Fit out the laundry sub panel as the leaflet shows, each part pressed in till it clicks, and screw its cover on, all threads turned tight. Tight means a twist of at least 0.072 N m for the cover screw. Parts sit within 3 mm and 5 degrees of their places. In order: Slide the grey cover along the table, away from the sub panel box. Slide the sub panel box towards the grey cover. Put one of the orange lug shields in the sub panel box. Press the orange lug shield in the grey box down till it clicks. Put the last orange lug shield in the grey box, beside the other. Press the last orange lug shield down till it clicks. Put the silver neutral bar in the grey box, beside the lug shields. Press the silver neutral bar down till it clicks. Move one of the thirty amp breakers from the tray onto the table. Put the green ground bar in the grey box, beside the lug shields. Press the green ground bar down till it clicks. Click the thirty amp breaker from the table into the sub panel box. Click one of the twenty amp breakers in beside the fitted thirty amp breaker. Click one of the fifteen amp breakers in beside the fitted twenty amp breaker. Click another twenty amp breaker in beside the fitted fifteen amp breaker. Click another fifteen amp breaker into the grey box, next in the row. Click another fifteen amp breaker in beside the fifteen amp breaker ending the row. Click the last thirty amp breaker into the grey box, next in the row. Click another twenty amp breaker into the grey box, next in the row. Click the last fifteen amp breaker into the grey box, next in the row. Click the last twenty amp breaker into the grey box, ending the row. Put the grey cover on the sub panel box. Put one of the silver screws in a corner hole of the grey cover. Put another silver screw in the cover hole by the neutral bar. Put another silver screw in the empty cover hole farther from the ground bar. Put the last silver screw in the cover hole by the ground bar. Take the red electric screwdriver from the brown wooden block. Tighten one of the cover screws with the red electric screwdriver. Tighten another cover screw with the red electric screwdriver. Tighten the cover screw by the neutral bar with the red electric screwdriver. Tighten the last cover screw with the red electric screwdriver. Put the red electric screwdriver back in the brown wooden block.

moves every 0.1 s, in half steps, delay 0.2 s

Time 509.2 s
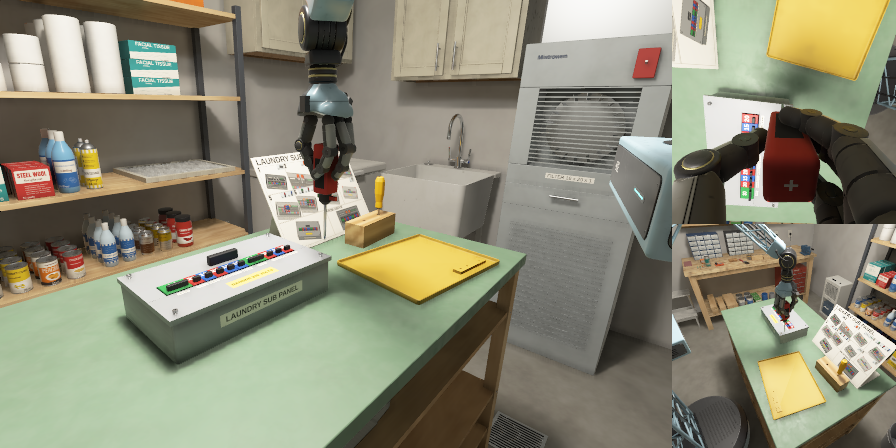C518 R498535457503600499580497440035t500472674i530503675m500531678r470499676e533401370

R495496484
hold
hold
hold
hold
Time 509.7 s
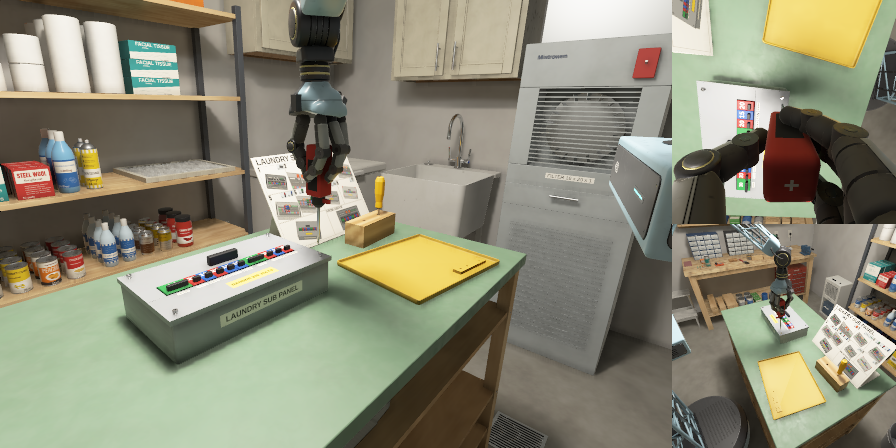C518 R496535453503600498580497440035t500473674i530503676m500531678r470499676e534401367

R502508506499500498500
R505516509
R506522511r500499500
R503518507
R504514505
R501510502
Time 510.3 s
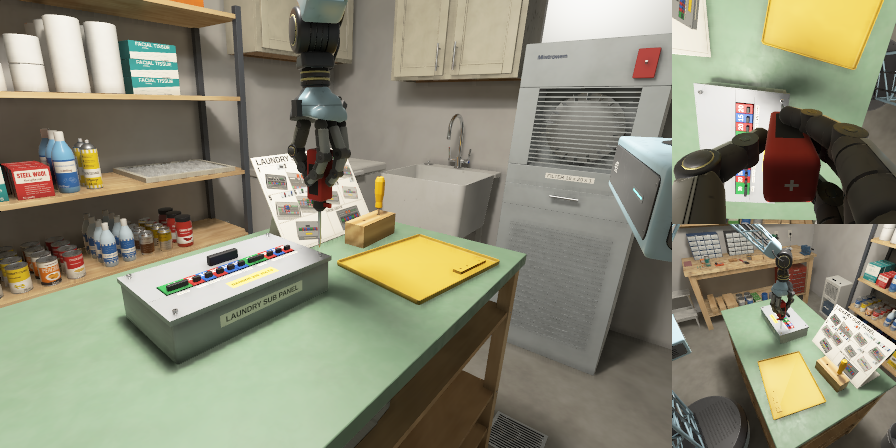C518 R497539454504600498580496440035t500473674i530504676m500531678r470500676e532403369

R501510502
R500510500
R500512500i500496499m500467486
R500512500
R502512499
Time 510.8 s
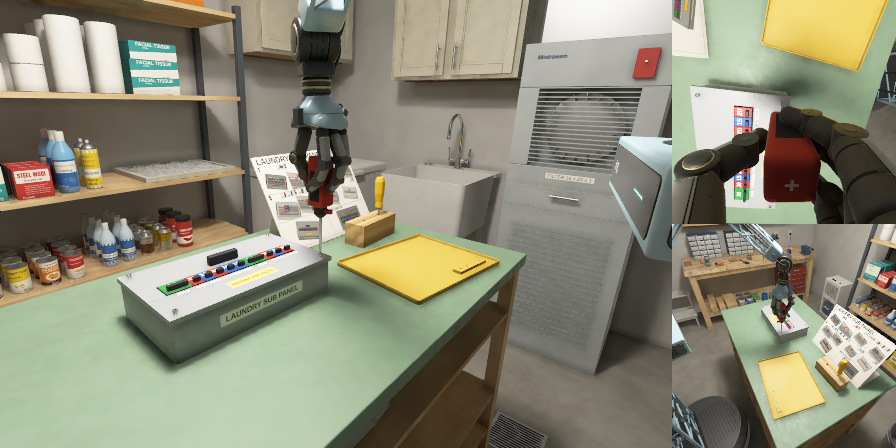C518 R497542455504600498580496440035t500473674i530504676m500531678r470500676e531404370

hold
hold
hold
hold
hold
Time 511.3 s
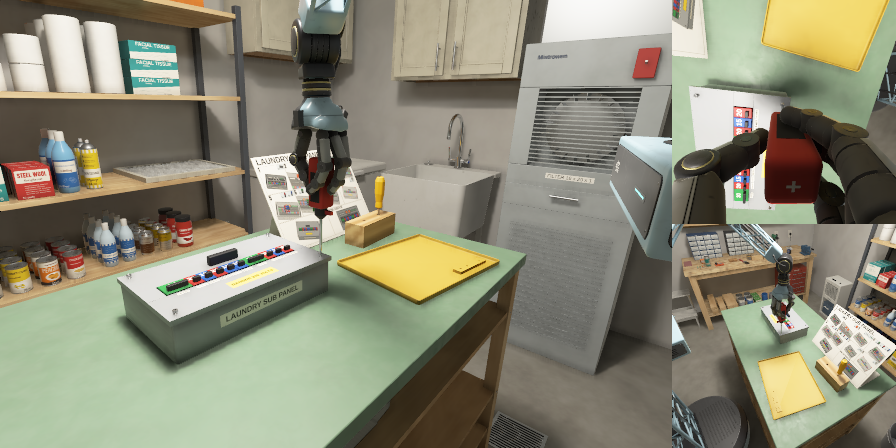C518 R497542455504600498580496440035t500474674i530504676m500532678r470500676e531405370

hold
hold
hold
Rt500528488m500465486r500499500
hold
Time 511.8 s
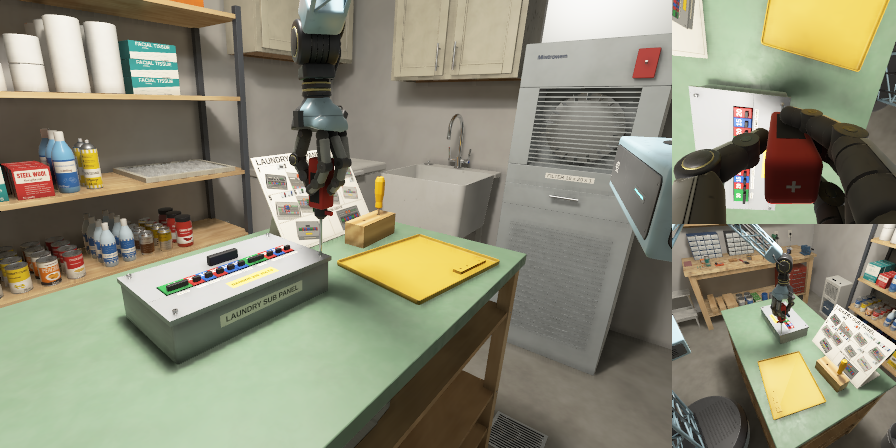C518 R497542455504600498580496440035t500474674i530504676m500532678r470500676e531405370

hold
R500510500
hold
hold
hold
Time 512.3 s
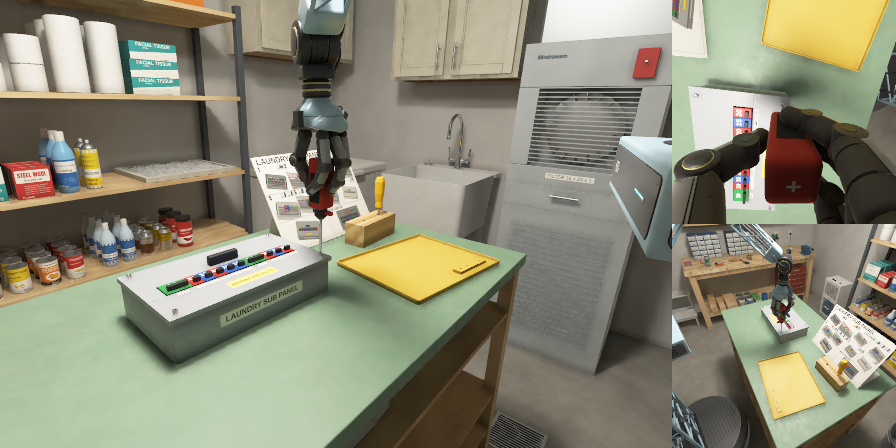C518 R497543455504600498580496440035t500474674i530504676m500532678r470500676e530405370

hold
hold
hold
R500510497
hold
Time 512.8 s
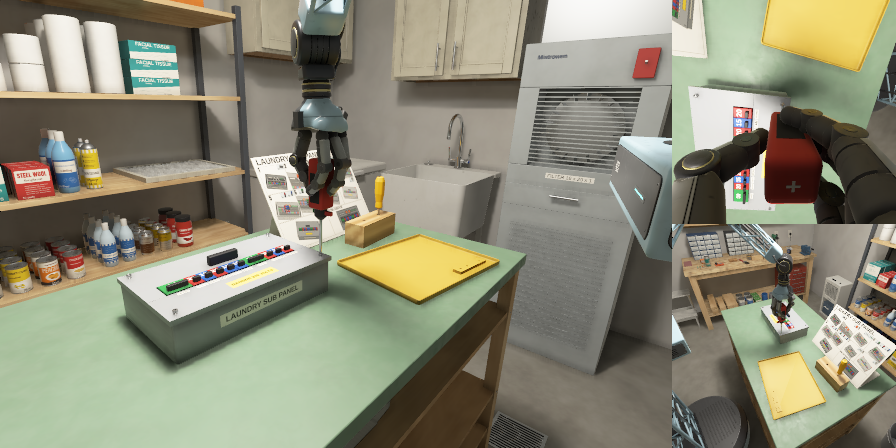C518 R497543455504600498580496440035t500474674i530504676m500532678r470500676e530405370

hold
R500510500
hold
hold
hold
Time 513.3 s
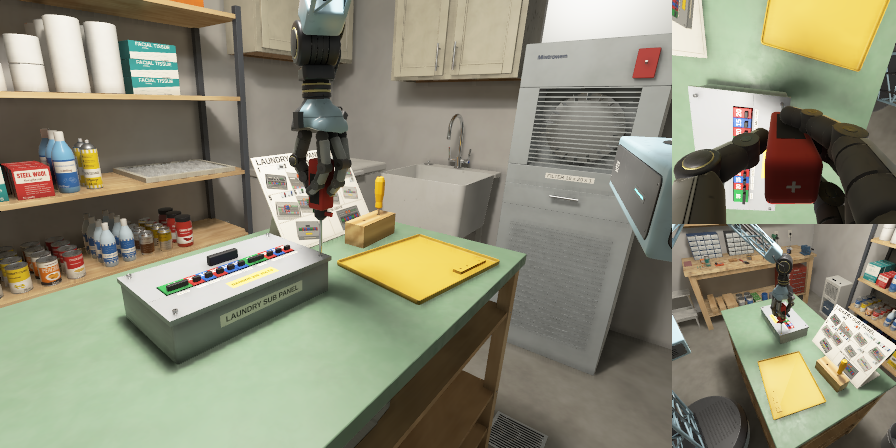C518 R497543455504600498580496440035t500474674i530504676m500532678r470500676e530405370

hold
hold
R502510499
hold
hold
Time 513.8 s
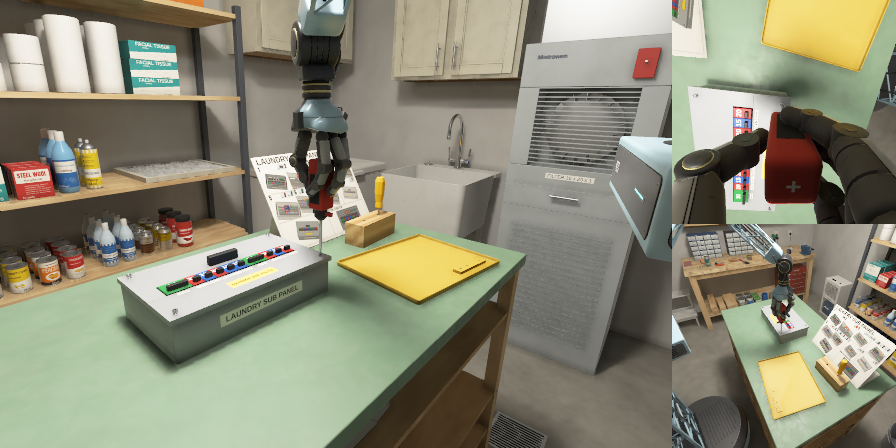C518 R497543455504600498580496440035t500474674i530504676m500532678r470500676e530405370

hold
hold
R500510500
hold
hold
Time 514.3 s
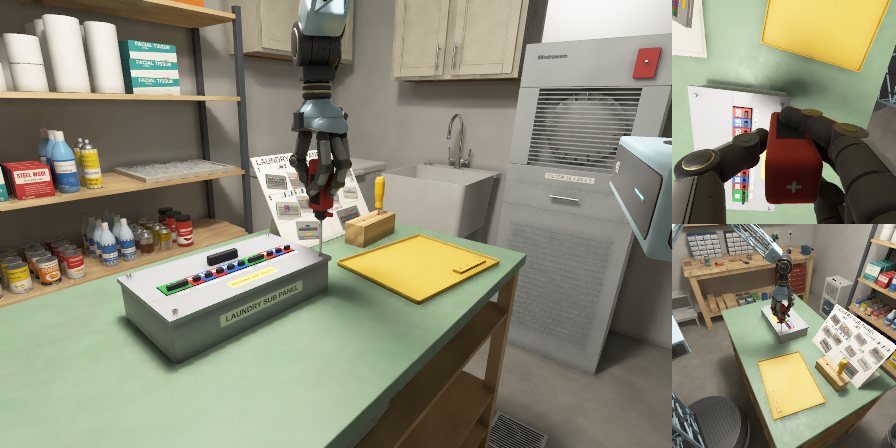C518 R497543455504600498580496440035t500474674i530504676m500532678r470501676e530405370

Ri500497499m500465485
R501510502500502500500
R501506502500498500500
R500500500500492500500
R500496500500490500500
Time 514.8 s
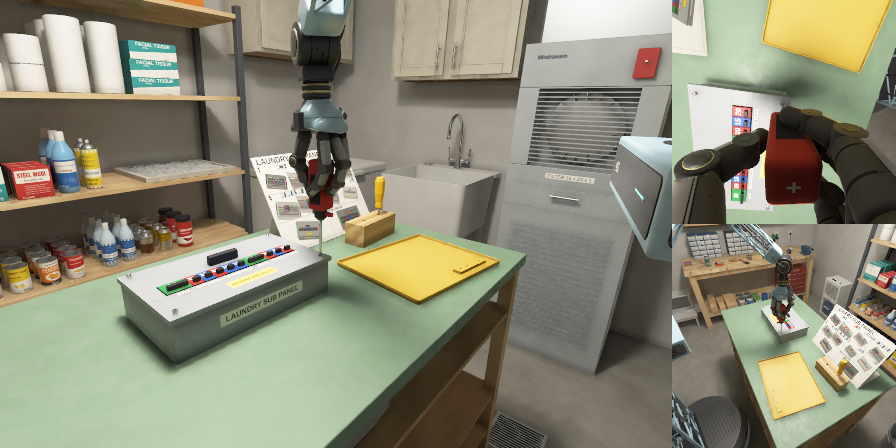C518 R497543454504600498581496442035t500474674i530504676m500532677r470501677e531405371

R500492500500488500500
R500486500
R500484500
R502482499
R500482500
